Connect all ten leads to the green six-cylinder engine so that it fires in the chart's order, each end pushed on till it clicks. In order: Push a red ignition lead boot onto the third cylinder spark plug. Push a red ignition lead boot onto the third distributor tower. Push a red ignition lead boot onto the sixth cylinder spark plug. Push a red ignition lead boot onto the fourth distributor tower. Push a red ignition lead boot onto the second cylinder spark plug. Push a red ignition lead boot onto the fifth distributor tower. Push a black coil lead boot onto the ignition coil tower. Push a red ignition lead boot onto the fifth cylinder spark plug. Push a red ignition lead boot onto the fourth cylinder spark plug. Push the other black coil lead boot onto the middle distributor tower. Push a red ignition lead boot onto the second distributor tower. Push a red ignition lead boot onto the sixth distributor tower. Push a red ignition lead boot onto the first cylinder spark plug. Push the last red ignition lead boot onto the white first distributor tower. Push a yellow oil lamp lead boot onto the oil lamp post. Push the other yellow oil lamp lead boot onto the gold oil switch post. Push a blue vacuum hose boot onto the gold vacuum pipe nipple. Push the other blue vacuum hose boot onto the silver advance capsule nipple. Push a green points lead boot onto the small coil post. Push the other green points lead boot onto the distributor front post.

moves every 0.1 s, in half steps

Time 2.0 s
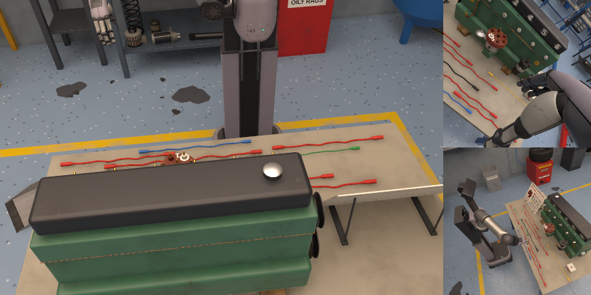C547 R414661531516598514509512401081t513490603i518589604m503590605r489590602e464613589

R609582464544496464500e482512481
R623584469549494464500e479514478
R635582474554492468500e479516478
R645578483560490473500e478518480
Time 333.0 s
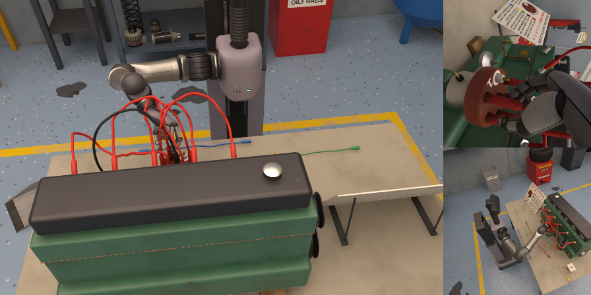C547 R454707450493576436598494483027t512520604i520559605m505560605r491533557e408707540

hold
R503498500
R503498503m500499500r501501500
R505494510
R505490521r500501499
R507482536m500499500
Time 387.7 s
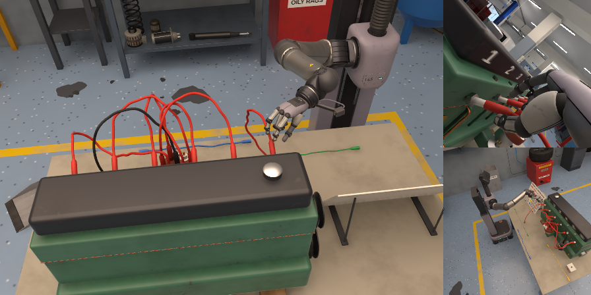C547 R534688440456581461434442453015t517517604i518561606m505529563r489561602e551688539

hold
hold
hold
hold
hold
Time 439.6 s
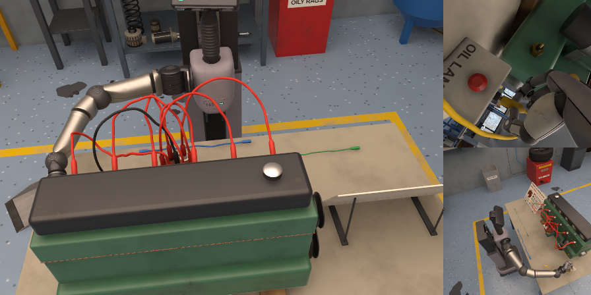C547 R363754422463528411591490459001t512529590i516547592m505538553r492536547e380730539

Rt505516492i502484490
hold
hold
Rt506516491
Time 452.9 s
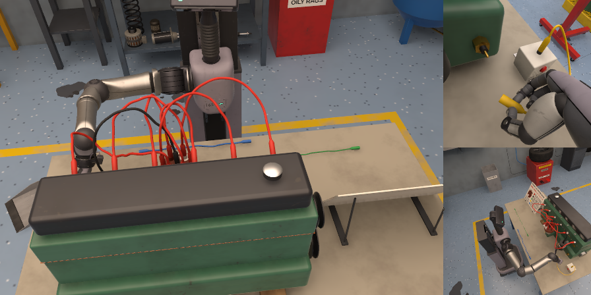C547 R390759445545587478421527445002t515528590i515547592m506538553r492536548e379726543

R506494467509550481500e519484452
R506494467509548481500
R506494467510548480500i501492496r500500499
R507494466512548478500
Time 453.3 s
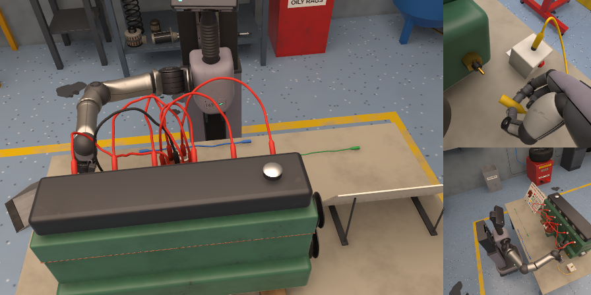C547 R391758439547583471413539469002t515528590i515547592m506538553r492536547e382723536

R506494467512548478500i501493497
R507496469512544478500
R506496478506532484500t501508496i502493496
Rt501507497
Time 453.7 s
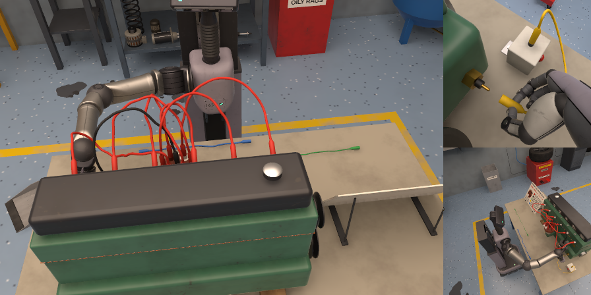C547 R392758434549579464414549491002t515528590i516547592m506538553r492536547e387720528

hold
Ri500493496
hold
hold
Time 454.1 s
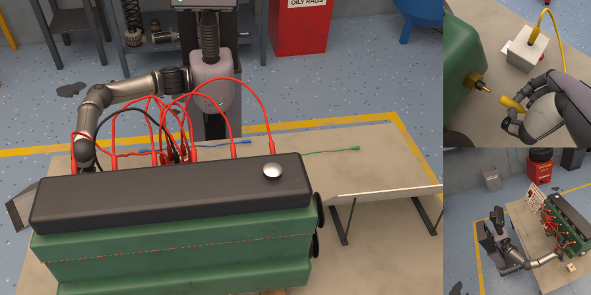C547 R392758434549579464414550492002t514528590i515547592m506538553r492536547e387720528

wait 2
R502498491500504500500
R504498484499508499500
R505498480t502508497i502492496
R505498483499506501500
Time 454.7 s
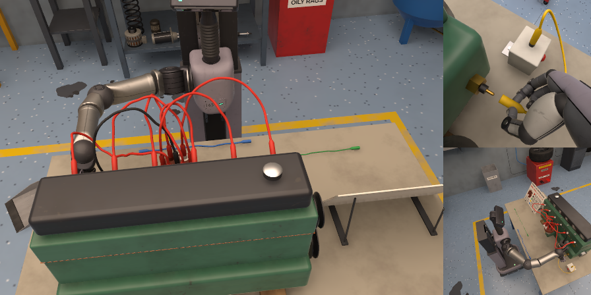C547 R392758433549579462414550494002t514528590i515547592m506538553r492536547e388720526

R504498484
R504498487
R504498484
R504498484t502508496i500491494
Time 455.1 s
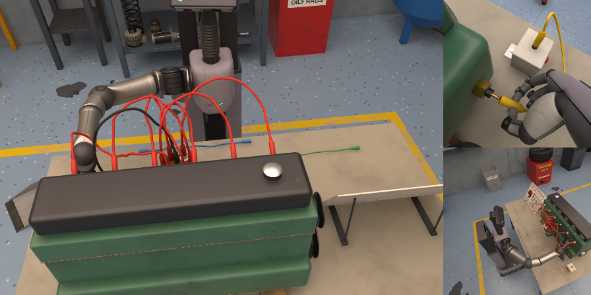C547 R392758430547579461413550496002t514528590i517547592m506538553r492536547e390719524

R505498480499500499500t502510495i500490493
R506498478t504511495i501488493
R507500477t503513494i501488493
R505496480t503514493i501486492
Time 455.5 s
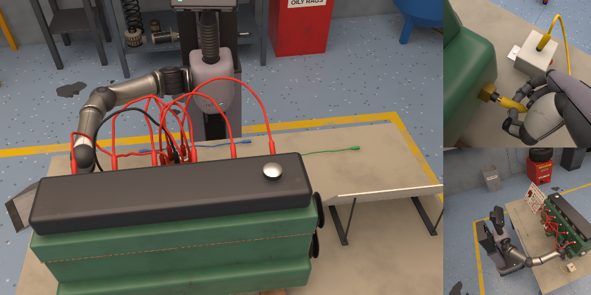C547 R392758428548579461414550496002t513528590i516546591m506538553r492536547e391719522

R505498480t504516492i503485491
R505498477
R506498478i503485490
hold
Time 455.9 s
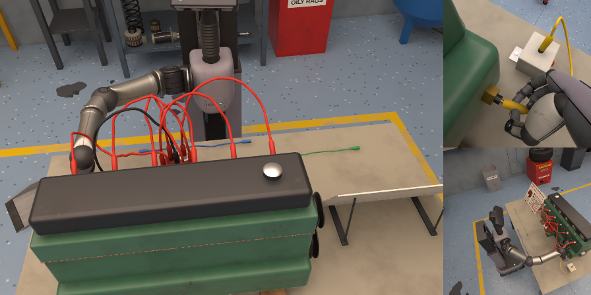C547 R392758426548579461414550496001t510529589i516546591m506538553r492536547e393718520

hold
hold
hold
Rt511514493
hold
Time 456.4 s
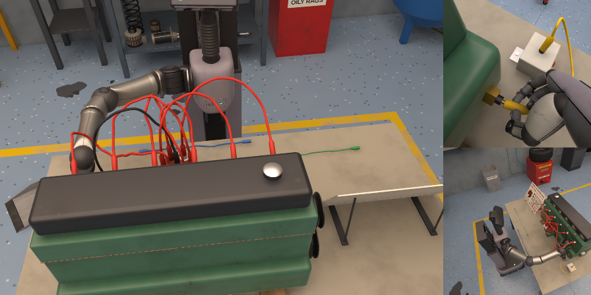C547 R392758426548579461414550496001t510529589i516546591m506538553r492536547e393718520

hold
Rt511515493
hold
hold
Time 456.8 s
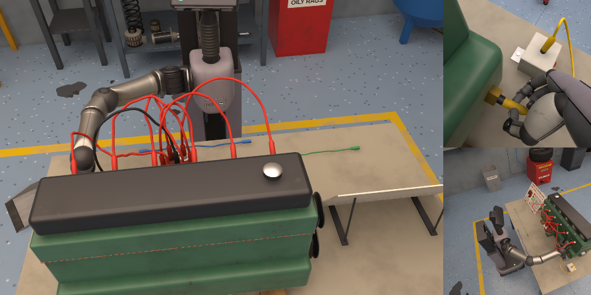C547 R392758426548579461414550496001t512528590i516546591m506538553r492536547e393718519

Rt510515492
hold
hold
R503498494
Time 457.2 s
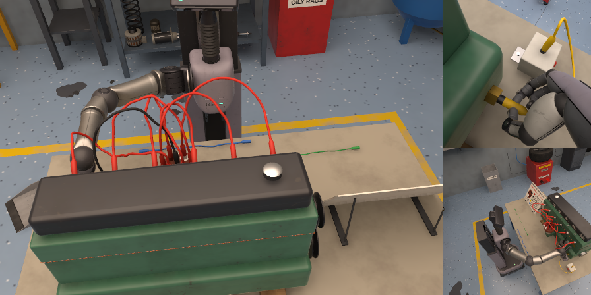C547 R392758426548579461414550496002t513528590i516546591m506538553r492536547e393718520

R501498499
R502498504
R502498507
hold
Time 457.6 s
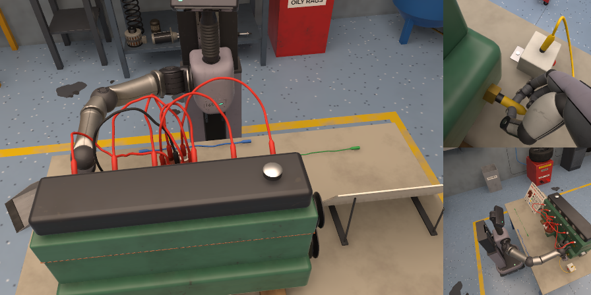C547 R392758426548578460414550495002t516527590i516545591m506538553r492536547e392718521

hold
R500496503
hold
hold
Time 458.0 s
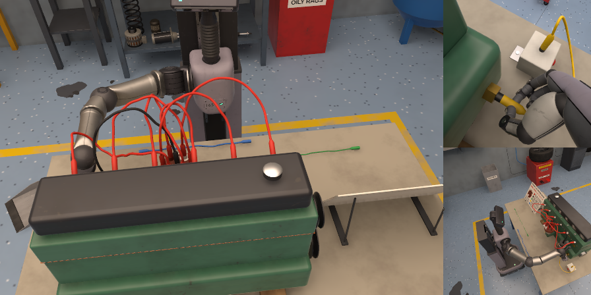C547 R393758427548579461414550495002t517527590i516545591m506538553r492536547e392718521

Rt507512494i502489493
Rt503504498i501496498
Rt500499500i500501500
Rt499498500i500502500
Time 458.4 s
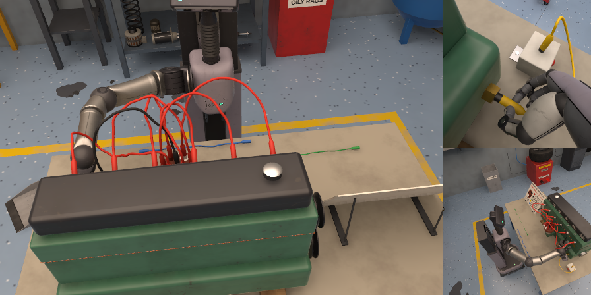C547 R392758427548578461414550495004t518526590i516547592m506538553r492536547e392718521

Rt499497500i499503499
Rt499495501i499504499
Rt498492500i498512499m500499504r500499504
Rt498495500i499510500m500500505
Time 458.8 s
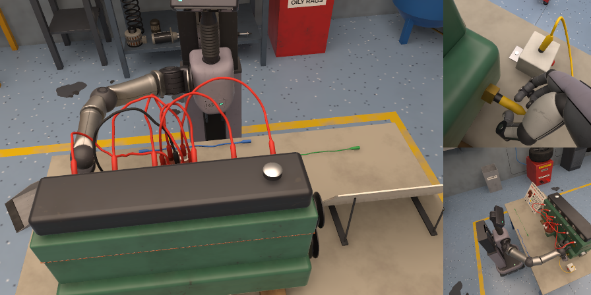C547 R392758427548579461414550495014t516519590i515555591m506537555r492535548e392718521

Rt498499500m500500505r500500505
Rm500500505r500499505
hold
Rm500499503r500499503
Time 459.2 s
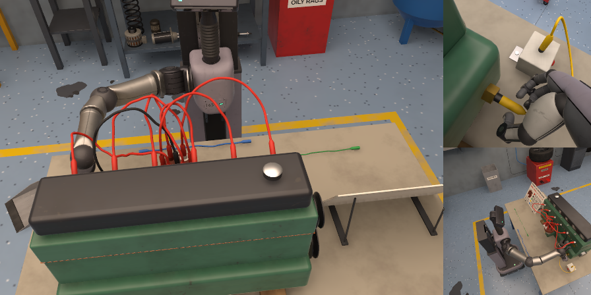C547 R392758427548579461414550495016t515520591i514559591m506537561r492534554e392718521

Rt499500500r500499502
R501496501
R499494501m500500501
R493486502
R485476502
R472466507
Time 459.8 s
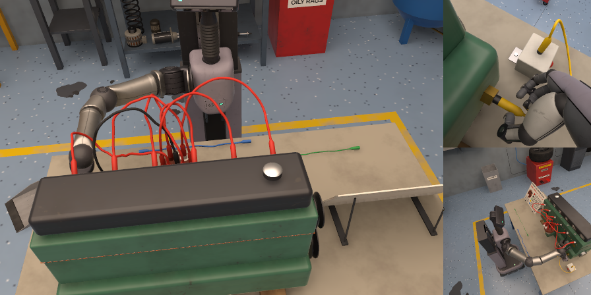C547 R391756427548579461414550495015t514520591i514559591m506537562r492533556e392718521

R461462516
R454464536
R450474560
R453484587e444524579
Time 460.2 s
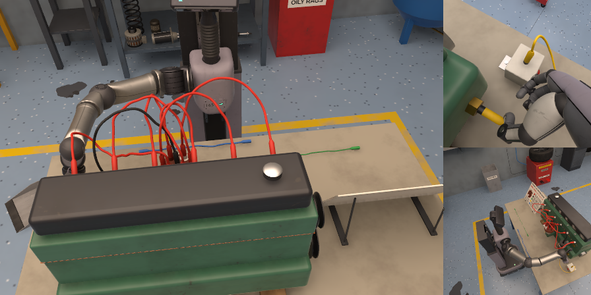C547 R386752430548579461414550495015t514520591i514559591m506537562r492533556e389717525

R457494610e437540599
R465500628
R474504639
R484506645
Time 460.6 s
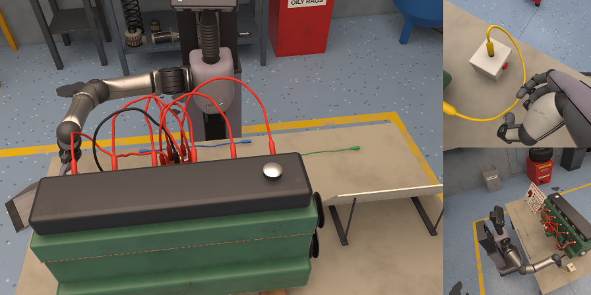C547 R378751449548578460414550495015t514520591i515559591m506537562r492533556e380724541

R490508648
R495508636500494503500
R500510622500488506500
R510512593496478510500
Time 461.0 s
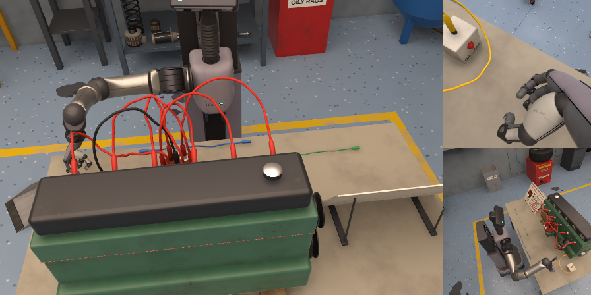C547 R377752470547579461413549493015t514520591i515559591m506537562r492533556e376736559

R517514567495470514500
R525514544492462517500
R528516531491456522500
R531516523490454520500
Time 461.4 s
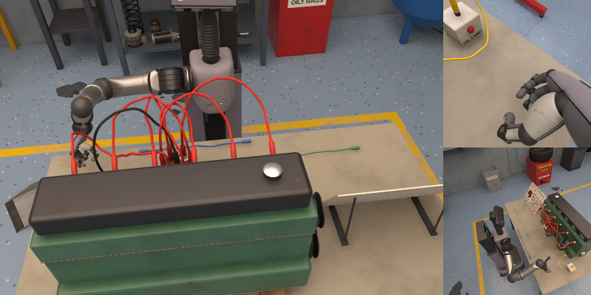C547 R380755480547582466412541476015t514520591i515559591m506537562r492533556e377743568

R532516521490452520500
R531516520490452520500
R531516520488452519500
R531516520489452517500
